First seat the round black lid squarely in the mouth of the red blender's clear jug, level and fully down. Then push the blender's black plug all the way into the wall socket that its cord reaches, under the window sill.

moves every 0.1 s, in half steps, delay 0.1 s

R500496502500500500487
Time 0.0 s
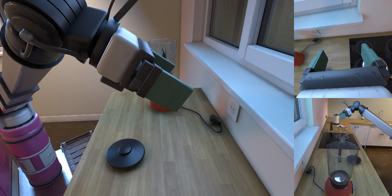C528 R510532312581559506507501400094e453512324

R495508510
R485524523500502502500
R474546537500504506500
R465568550498504508500
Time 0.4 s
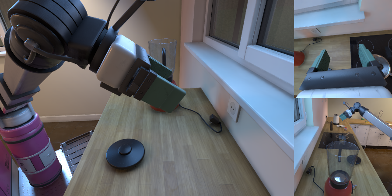C528 R506540317579561505506501400081e451517329

R459584560498506508500
R457592566501506510500
R457594568501506510500
R455592568499506510500
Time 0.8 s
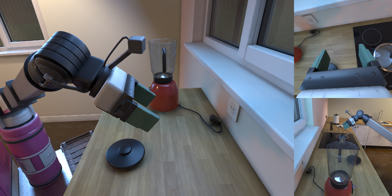C528 R497560331575566501501501400081e443533344

R455594566499506510500
R455594568501506510500
R455592568501506510500
R453592566501506510500
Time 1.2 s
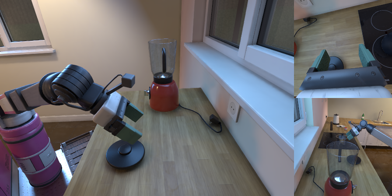C528 R487581345570572498496501400081e435551359

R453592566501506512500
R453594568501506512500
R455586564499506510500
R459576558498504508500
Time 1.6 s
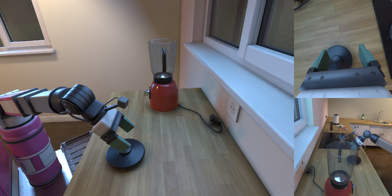C528 R477602359564577494491500400081e426568374

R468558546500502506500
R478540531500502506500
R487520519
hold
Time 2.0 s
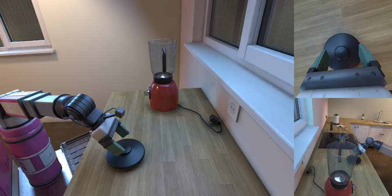C528 R473610365561579494490500400081e422576382

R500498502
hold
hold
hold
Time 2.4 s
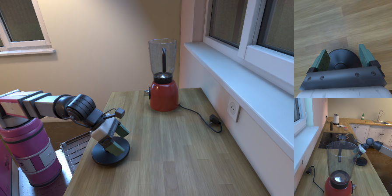C528 R473610365561579494490500400081e422576382

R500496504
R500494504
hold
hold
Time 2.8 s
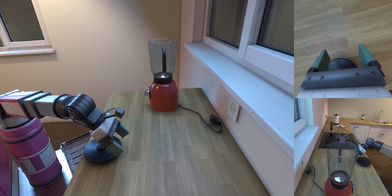C528 R473609365561579494490500400081e422576382

R496496504
R482498509500502500500
R465498516
R445496523500502502500
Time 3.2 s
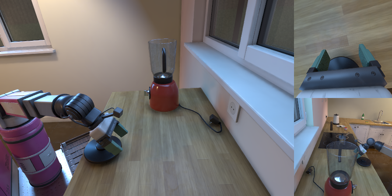C528 R469610367561579493489500401081e419576384

R431496528500502504500
R427498530
R433500527500500502500
R451500521500500502500
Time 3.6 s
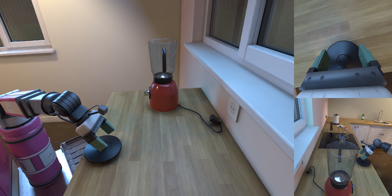C528 R454609372560580493489500401081e405576390

R469498514500502502500
R484496507
hold
hold
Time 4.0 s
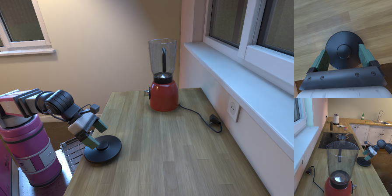C528 R450609374559580493488500401081e401576391

hold
R506514504500500500485
R512528503
R512532501
R512530501
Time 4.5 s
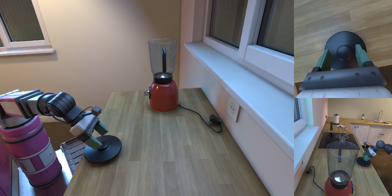C528 R451614374559580493488500401066e403580391

R508516502
R502504502
hold
R498498502500500500460
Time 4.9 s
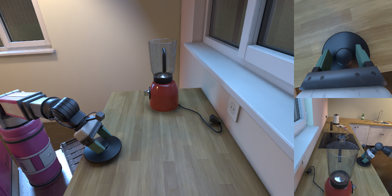C528 R453617374559580493488500401066e403582391

R500498502500500500460
R500498502500500502460
R500496502500500502490
R500496502500500500490
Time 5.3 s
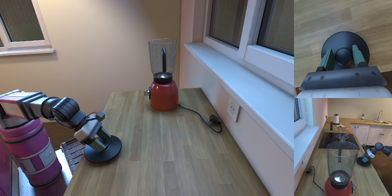C528 R453617374559581493488500401050e404582391

R500498502500500500490
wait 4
R500474504
R504450508500498500500
R515430519500494500500
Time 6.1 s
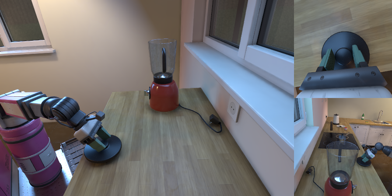C528 R453614374558581493488500401050e404578392

R528416535500490500500
R539406548500488498500
R545404556500486498500
R545404556500486500500
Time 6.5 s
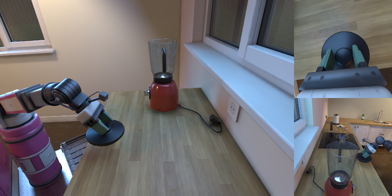C528 R461593384559581498497500400050e411561397

R545404558500484500500
R543402558500484500500
R543402558500486500500
R543404558500486498500
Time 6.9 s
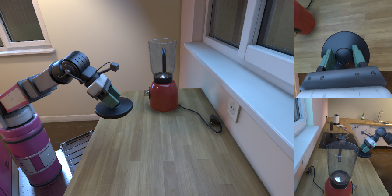C528 R469575394559581504507500400050e421542404

R543404558500486498500
R543404558500486500500
R543404558500486500500
R543404560502484500500
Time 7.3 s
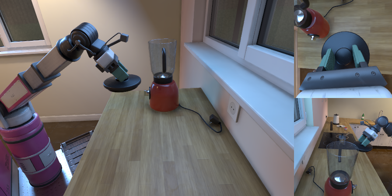C528 R479554407558581510517500401050e431524412

R543406560502484500500
R545408562500486500500
R545412566500486498500
R543424566500488498500
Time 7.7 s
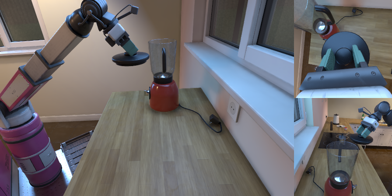C528 R488534420556581516528500404050e442505420

R539438560500488500500
R530456547500492500500
R522472531500494500500
R511486515
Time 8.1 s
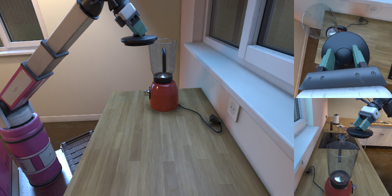C528 R496523431555581520535500406050e449496427

hold
hold
hold
R513498521
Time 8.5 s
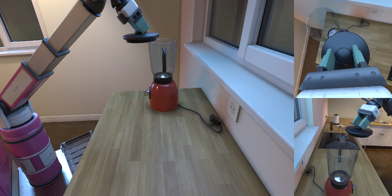C528 R497522432555581521536500407050e450496427

R530498541
R547500560
R558502573
R564504583
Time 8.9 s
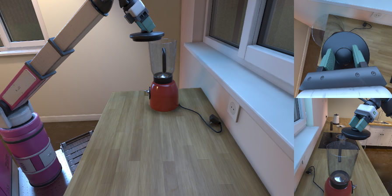C528 R506522444555581521536500407050e459496438

R564502583
R558502575
R549504564
R530518543
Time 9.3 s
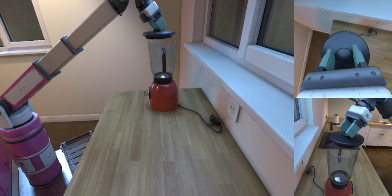C528 R519524460555581521536500407050e471497452

R513528519
R502528506
R498524502
R498522502
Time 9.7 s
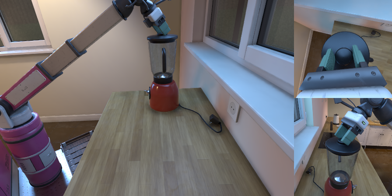C528 R521530462555581521536500407050e472502454

R500520502
R500522502
R500530502500500500500
R500528502
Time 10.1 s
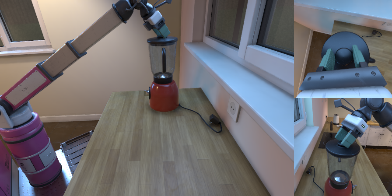C528 R521532462556580522536500407050e472504454

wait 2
R500516502
R500506502498500502517
R500504502
R500502502
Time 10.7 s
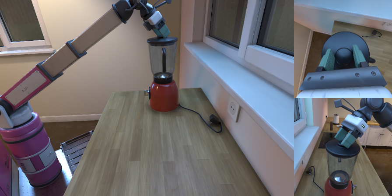C528 R521532462556580521536500407067e472505454

R500498502
R500494502
R502474498498498500500
R503454490498494500500
R514448465492484500500
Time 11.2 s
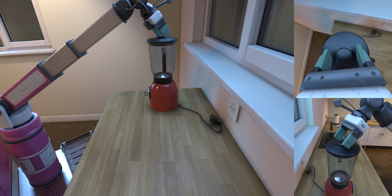C528 R521529462555581521537499407067e473500453

R525452439482472501500
R534464414476462501500
R541482400472454501500
R543508400470450500500
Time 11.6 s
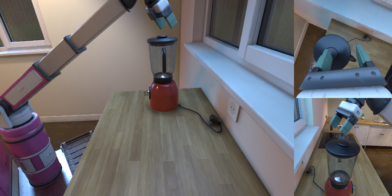C528 R529521443548585522561485422067e483491436

R541532406468448500500
R538560418466448500500
R536582428466448498500
R531598440468450498500
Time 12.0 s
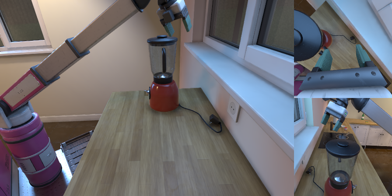C528 R536530426541589519583472452067e495500421

R530606450470452498500
R526608457470454498500
R524608461472454497500
R524608463472454495500
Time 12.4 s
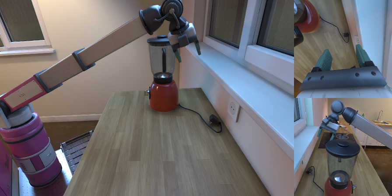C528 R543554415537592513593464493067e503521414

R526610463470452496500
R528608465470450494500
R533602470470450492500
R533592476467448490500
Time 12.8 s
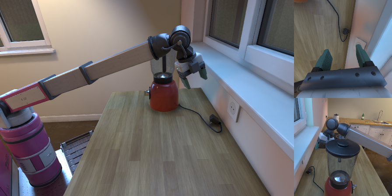C528 R550582406538592506584463540067e508543409

R535584484467448490500
R538576496467448490500
R540568506467448488500
R541562512469452486500
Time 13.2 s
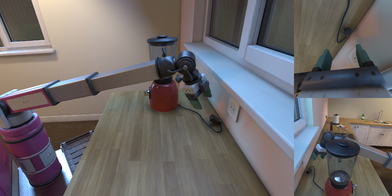C528 R557598404543590501562470573067e513560410

R539554518469456488500
R533542520473464489500
R527530519478472491500
R519522513484480495500
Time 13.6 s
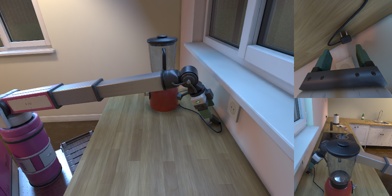C528 R566611407552585496531485594067e516572415

R512512509490486497500
R506504506
hold
hold
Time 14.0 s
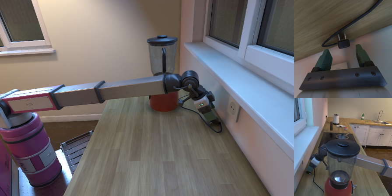C528 R568613408554584496525489596067e517574416

hold
R506508504500500500489
R512520503
R516526501500500498500
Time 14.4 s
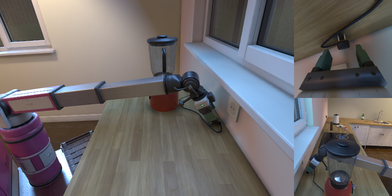C528 R569615409554584496525488596056e519577416

R518526501
R516522501
R512516501
R506508502
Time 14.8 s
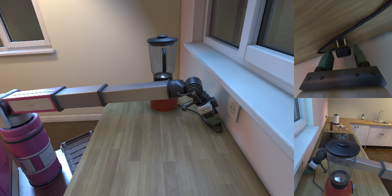C528 R573621408555584496525488596056e522582416

hold
R498496504500500500460
R498496504500500500460
R498498502500500500460
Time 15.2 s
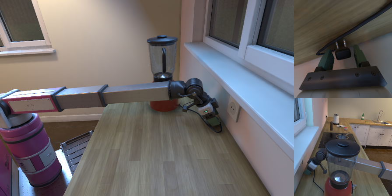C528 R573621409555584496525488596051e522582416

R500498502500500500460
R500498502500500500490
R500498502500500500490
R500498502500500500490
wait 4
R492478492
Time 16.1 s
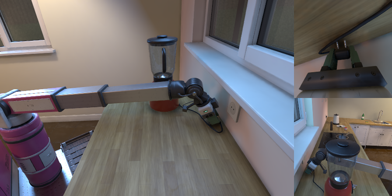C528 R573621409554584496525488596035e522582416

R485460481500506500500
R476452465502518502500
R470454455504530504500
R465460450504542504500
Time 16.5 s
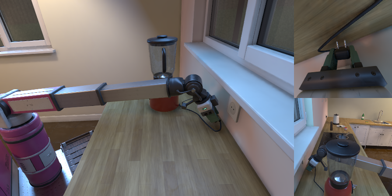C528 R569614403553584493534487593035e518574412

R465466452502550504500
R468474458500552506500
R468482464500552506500
R468492468498554506500
